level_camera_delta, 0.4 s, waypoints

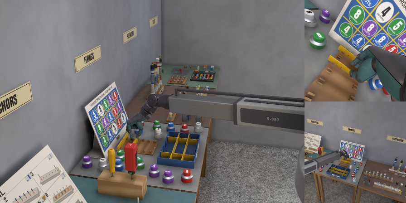R -99 776 1496, 0 100 0, -97 0 24, 13, tips 15 33 122, 24 61 123, 6 61 122, -9 31 78, -19 33 70. Base. Camera 1639, 0 36 93, 100 1 0

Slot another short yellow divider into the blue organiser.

R500526500t500500500i500499500m500500500r500500499l500500500 B500500500
